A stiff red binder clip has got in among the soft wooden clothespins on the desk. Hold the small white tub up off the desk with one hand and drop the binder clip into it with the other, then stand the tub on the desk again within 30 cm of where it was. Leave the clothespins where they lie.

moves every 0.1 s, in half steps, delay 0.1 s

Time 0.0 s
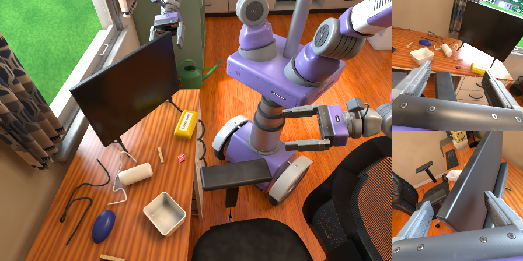C549 R465608441490539408403518518094e517528509 L548617349405527517516495599094e618537375

hold
R500488500 L497502498
R500472503 L491504496501498498500
R499442504 L482508491502494494500
R498414503 L471514485503490492500
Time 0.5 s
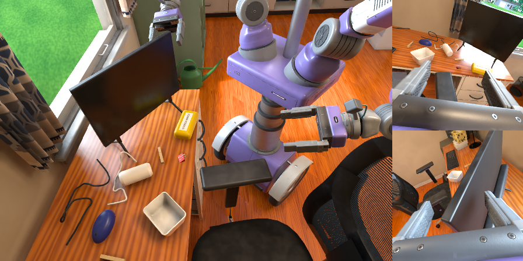C549 R465604441490539408403518518094e519527510 L547618348405528516515494599094e618537374

R493400490500504503500 L460518480504488491500
R484402468502510507500 L451524472504486488500
R479418441502514507500 L447526470505484486500
R479442419502516504500 L447526470505484486500
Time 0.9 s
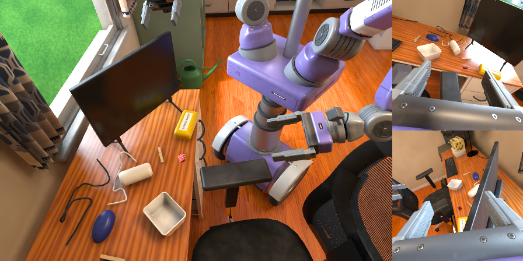C549 R463584437485540409404514522094e532523511 L537622343407534508505490599094e615538373

R486472403499516502500 L445526470505484486500
R492500396498514499500 L445524470505484486500
R496524394498512496500 L446526471505482486500
R499536396496512495500 L446526471505482486500
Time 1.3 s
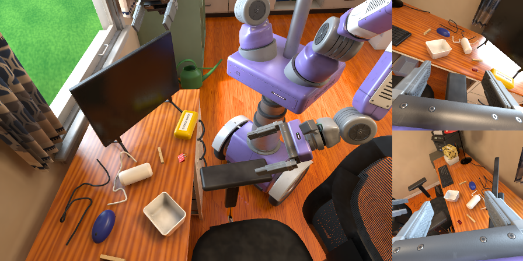C549 R460579416475539412406514532094e531523509 L526628337410543499492486599094e609541369

R506552404500514493500 L448524473505484486500
R512568416507514488500 L451524472504484488500
R517582428513512483500 L450524470504484488500
R520592437516510479500 L449524471505484486500
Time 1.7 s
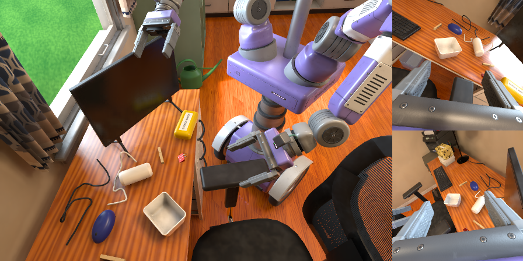C549 R462590396470543415411520542094e517526501 L515633331415552490479483596094e602543366

R524600445519508479500 L446524471505484486500
R526602452517508481500 L448526473505484486500
R527604458517510481464e496510396 L449526471505484486460
R528604461517512481500e505514391 L449524471505484486460
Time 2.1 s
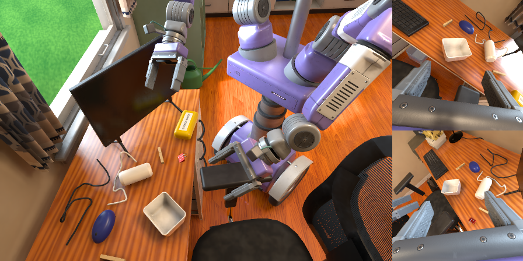C549 R467612385473558423418527550094e507530485 L503639325422561483466482592094e592548364

R525594464517514481500e518516391 L449524471504484488460
R521584473518520486500e540514392 L451524472504484488460e448528496
R517570481520524493500e561514393 L451524472505484486500
R515564487522528494500e576518394 L449524471506484489500
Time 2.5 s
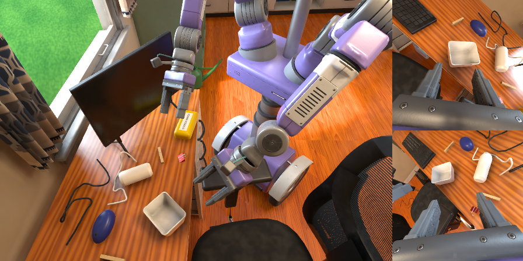C549 R472632378472571436428529564060e511533462 L492644319431569477454482587054e582554362

R513562487524530495500e581528398 L448524473506486489500
R515566487522530497500 L451528472504486488500
R518572486522530497500 L454530475504484488500
R516576489522532497500 L460532477506482489500
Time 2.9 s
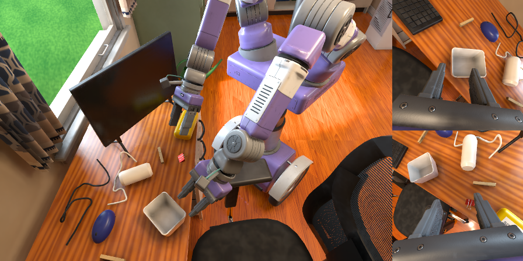C549 R475646375462581456445519581058e527539440 L481650313440575473444484581044e559559371

R510572490524532498500e535562431 L469532481506484489500
R503564492522530501500e520562445 L480532487504486488500
R498552496518526503500e510556457 L489526491503488490500
R493542500512520504500e504546468 L494520495502492494500
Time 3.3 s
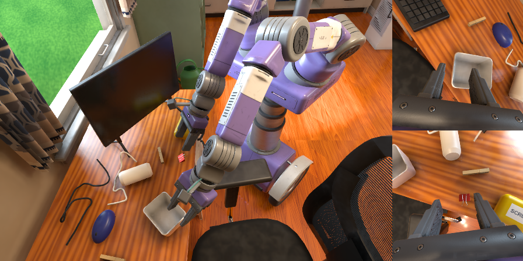C549 R477661373455587479465505594058e535552425 L475657310450581470434487574044e544571379

R492528501506512505500e500530480 L498512496501494498500
R494514501e499514492
Re500504497 L500502500
hold
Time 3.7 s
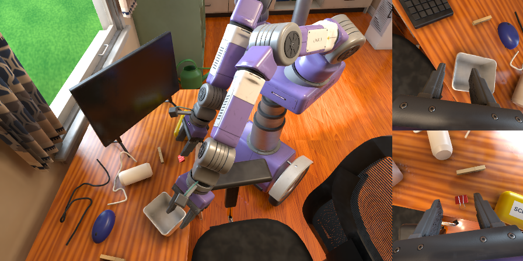C549 R475666373452587487473500596058e535559421 L475659309452582469432487572044e541575380

hold
R499510502500500500492 L500514500500500500493
R496524505 L499528502
R494540505e486524489 L494544498500500500493
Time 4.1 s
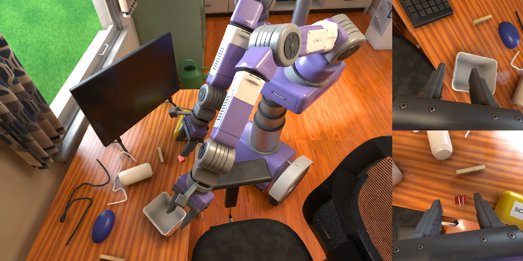C549 R475667373452586486472500596058e535560420 L475661309452582469432487572044e541576380

R490550503498500499500e476532489 L488554496
R486548499e477534487 L486554495500500500493
R487542497e481534488 L486546492
R490530497 L487532490
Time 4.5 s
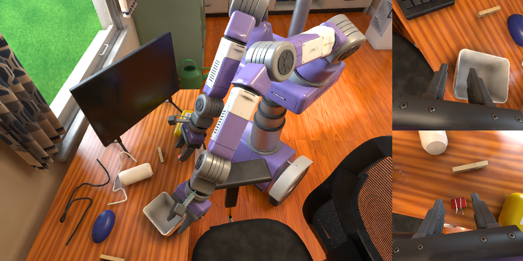C549 R473677374452587486473500596050e531566418 L472672308452582469432487572037e540585378

R494524498 L492526494500500500495
R496512499 L495510496
hold
hold
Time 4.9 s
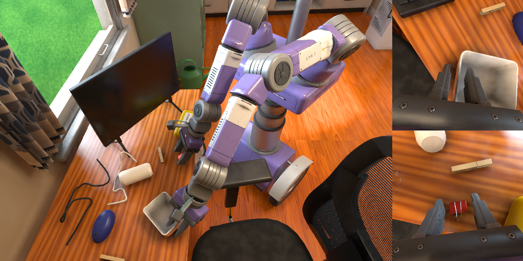C549 R471681374452587486473501596050e530571416 L471676307452582469432487572027e539592377

R500498500500500500493 L500500500500500500493
hold
R500500500500500500493 L500500500500500500493
R500500500500500500493
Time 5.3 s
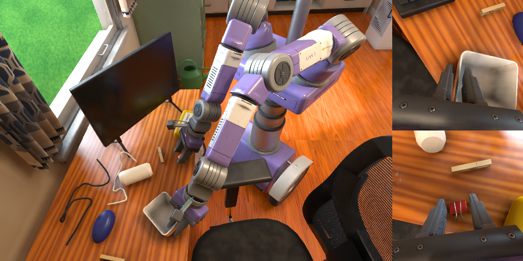C549 R471681374452587486473501596043e530570416 L471676307452582469432487572014e539592377

L500500500500500500495
R500500500500500500493
L500500500500500500497
hold
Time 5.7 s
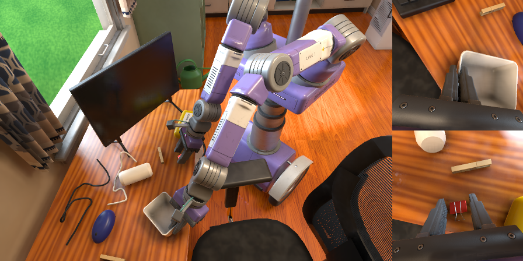C549 R471681374452587486473501596037e530570416 L471676307452582469432487572007e539592377

R500500500500500500493
hold
R500500500500500500493
hold
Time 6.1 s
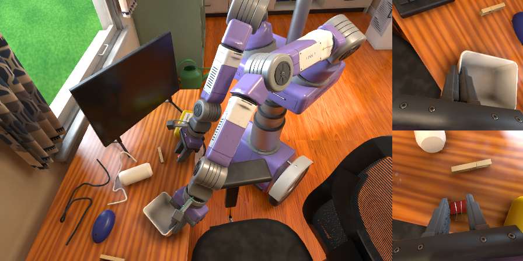C549 R471681374452587486473501596032e530570416 L471676307452582469432487572006e539592377

R501500498500500500493
hold
R500500500
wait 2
R498482499 L500486500
R500464497500498500500 L500472503500502500500
R500450493502488501500 L496454512500506500500
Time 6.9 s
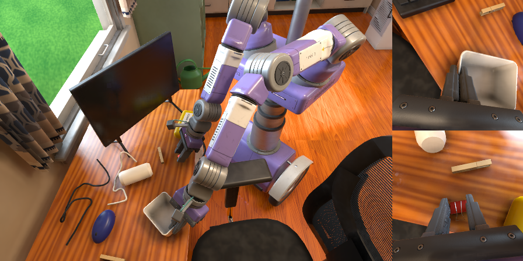C549 R471680373452587486473500596031e529569417 L471675307452582469432487572006e539591377

R500444490502478504500 L494448521500512500500
R497446488504470505500 L492458524500522500500
R497450485505464506500 L493476525500530500500
R498454483505462506500 L494486528501534498500
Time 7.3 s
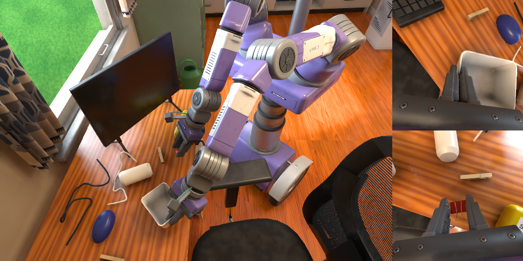C549 R471668371453586480459498591031e528560422 L470666311449582474439487578006e541583378

R499456482504464505500 L493488530501534498500
R501456483504464505500 L491486531502534501500
R499454482502464507500 L492488534502534501500
R499452482502464507500 L493488535500532500500
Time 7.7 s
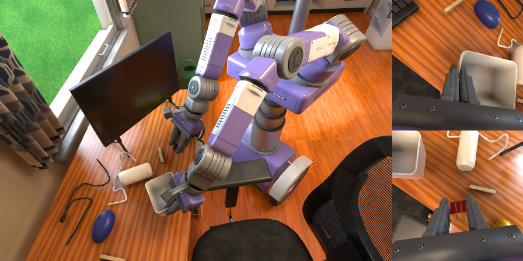C549 R471658368456585470436493576031e524553428 L468663317445582488460487591006e544580375

R500450480504464505500 L493488535500532500500
R497454478504464505500 L493488535500534500500
R498460473504462505500 L492488534500534500500
R499466472505462506500 L493490532500534500500
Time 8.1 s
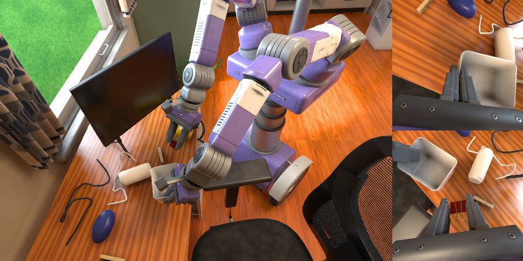C549 R471648363461583461418488556031e516548436 L466660325443582501484487598006e545579374

R498472473505464506500 L494490534502534501500
R499478472504464505500 L496490532503532500500
R499486469504462505500 L495490529501530498500
R498494463502462507500 L497492523500522500500
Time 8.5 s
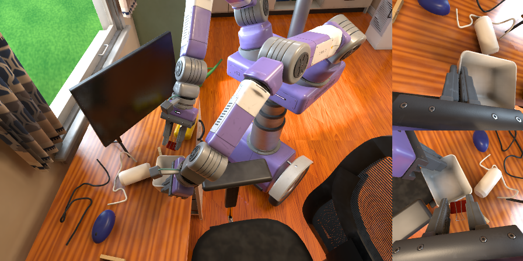C549 R471642357469583454407482531031e505549443 L465658332446582516509487599006e545581372

R496502459502464507500 L498494516500514500500
R499506459504464505500
R498514466504468505500 L499500502502502501500
R499524479502480504500
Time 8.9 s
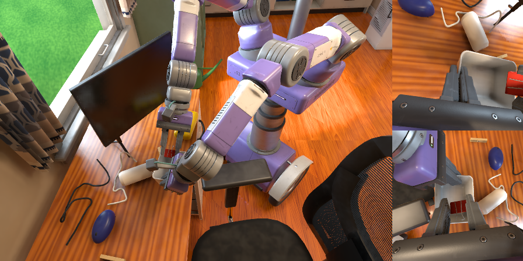C549 R470641349479583449403478504031e496558444 L465657335448583522520487597006e545583372

R501530488
R501520496
R500508500
hold
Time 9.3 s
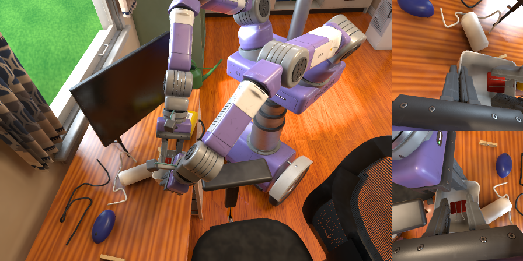C549 R470646346482583448403476495031e493564442 L465657335448582522520487597006e545583372

hold
R500500500500500500515
hold
hold
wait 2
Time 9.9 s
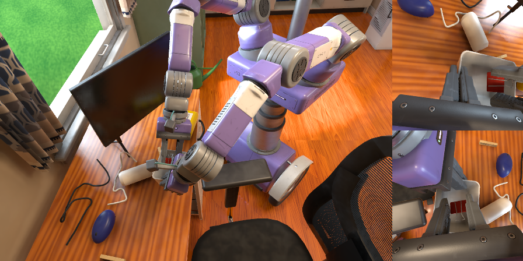C549 R470647346482583448403476495031e493564442 L465657335448582522520487597006e545583372

hold
hold
hold
R502486507
R508472516
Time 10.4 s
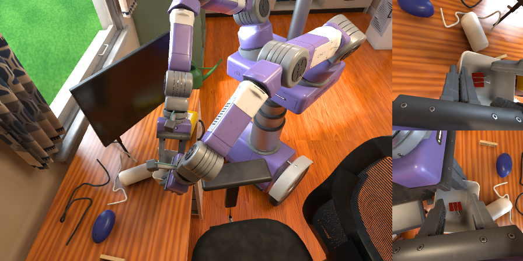C549 R470647346482583448403476495046e493564442 L465657335448582522520487597006e545583372

R518458536500506500500e522442527
R529452557500512500500 L501500498
R536450568500518500500 L502502494500494500500
R537460571500518500540 L503504487498488499500
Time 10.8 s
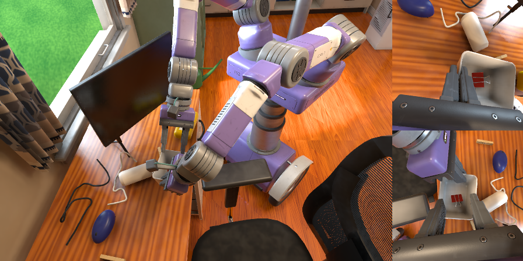C549 R474639353479583449403476500046e497552447 L465657335448582522520487597006e545583372

R530472556500514500540 L502508474498478499500
R519482537501510498540 L504512462500470500500
R508492516501506498540 L506514456500466500500
R502498504500502500537 L507512455500464500500
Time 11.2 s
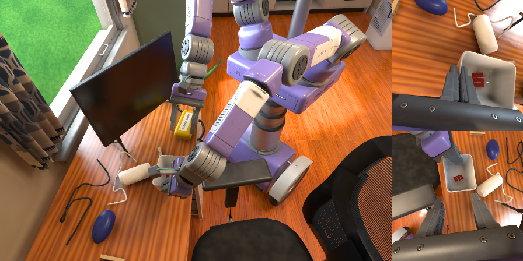C549 R480632365474583451403476510057e506540454 L465658330445583514505487599006e545582372

L506512456500464500500
L506512456500464500500
L506514456500464500500
L507516455500464500500
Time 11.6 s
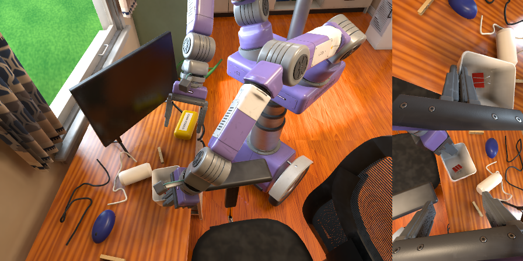C549 R480631366474583451404476511090e507539455 L467661320444583499479487597006e545582372

L507516455499464502500
L507518455497466500500
L506522462498468499500
L507528470500472500500
